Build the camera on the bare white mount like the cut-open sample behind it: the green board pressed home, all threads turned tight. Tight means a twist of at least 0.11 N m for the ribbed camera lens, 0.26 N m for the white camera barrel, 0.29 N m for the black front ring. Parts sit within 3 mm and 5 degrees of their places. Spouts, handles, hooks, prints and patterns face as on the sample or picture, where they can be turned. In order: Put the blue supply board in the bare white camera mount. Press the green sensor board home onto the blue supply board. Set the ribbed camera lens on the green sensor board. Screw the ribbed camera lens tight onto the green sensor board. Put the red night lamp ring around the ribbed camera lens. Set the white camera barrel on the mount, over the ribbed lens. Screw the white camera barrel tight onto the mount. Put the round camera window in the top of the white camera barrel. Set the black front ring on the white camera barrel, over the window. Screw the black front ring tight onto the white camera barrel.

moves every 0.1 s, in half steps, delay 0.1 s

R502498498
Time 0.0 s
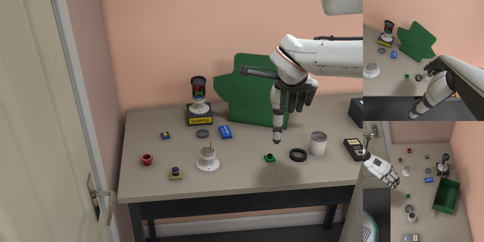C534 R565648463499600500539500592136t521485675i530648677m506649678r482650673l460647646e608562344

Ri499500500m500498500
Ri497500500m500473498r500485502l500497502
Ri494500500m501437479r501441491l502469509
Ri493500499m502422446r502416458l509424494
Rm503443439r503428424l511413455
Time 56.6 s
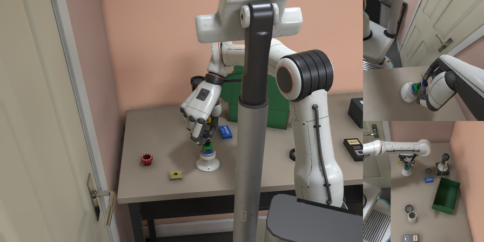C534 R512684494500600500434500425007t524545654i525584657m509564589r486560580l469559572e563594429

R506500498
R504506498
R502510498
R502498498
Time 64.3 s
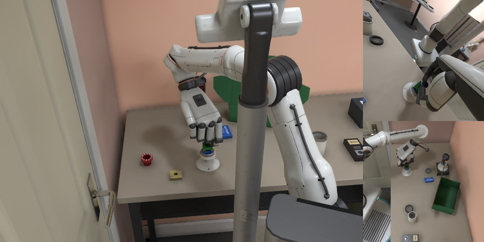C534 R514686493501600500541500409008t524543654i526582656m509564589r486561579l469559572e548601436

R498500494500506502500t501499500i500502500
R498500494500496502500t501498500i500503500
R500500496500494502500t499497500i499505500m500500501r500500501l500500501
R502498496500482500500t498494500i499509500m500499507r500496504l500499502
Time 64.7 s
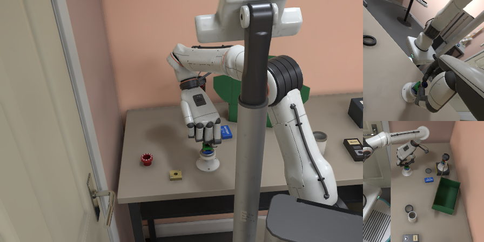C534 R513686493500600500536500407013t526540654i526585656m509564589r486561579l469559572e549601437

R502498496500466500500t497494500i498508500m500497510r500497509l501497508
R500498496500450500500t498497500m500498511r500498506l501498505
R502494496502438500500t499502500m499500508r500500504l501498508
R502494498502432498500t501504500m499501506r500500503l501499506
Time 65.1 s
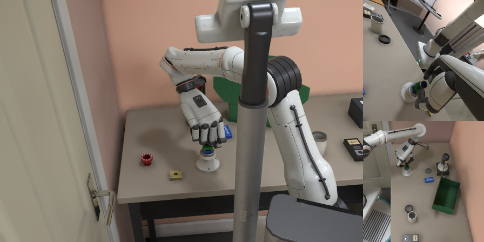C534 R513686492499600500561500421021t523535654i524594656m509561600r486557587l469557578e548600435

R502494498500430498500
R502498500500432498500m500500502r500500503
R504498500502432498500t500501500r500500503
R504496498502432500500r500500503l500500501
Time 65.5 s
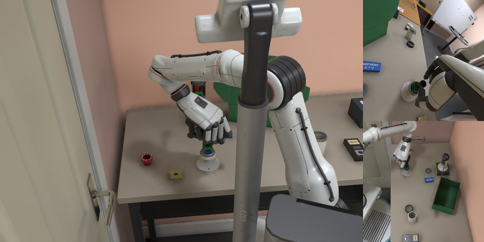C534 R514686492500600500593500462018t524538654i524595656m509562605r486557590l470556584e548597427

R504496498500432500500r500500503
R504496500500434498500
R502498500502432498500l501500500
R502498500502432500500
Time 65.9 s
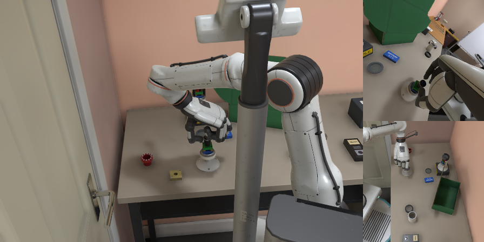C534 R515686493500600499599500513018t524539654i524595656m509562605r486557594l469556585e553592417

R502496500502432502500
R504496500502434502500
R504496500500432500500
R502496500500432500500
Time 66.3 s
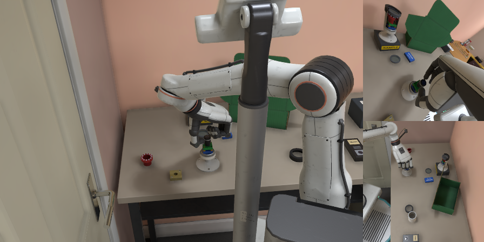C534 R515686493500600499579500561018t524539654i524595656m509562605r486557594l470556585e564589406

R502498500502432502500
R502498502502432502500
R502496502502432502500
R502496502502432502500
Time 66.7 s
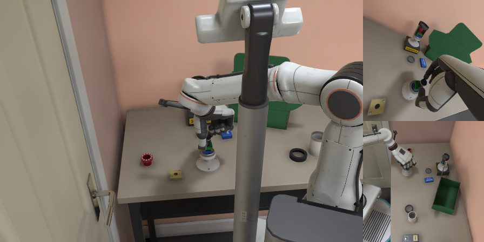C534 R515686493501600499538500593018t524539654i524595656m509562605r486557594l470556585e575588396

R504496500500432502500
R504498500500434504500
R504498502502436504500
R502496504502442504500
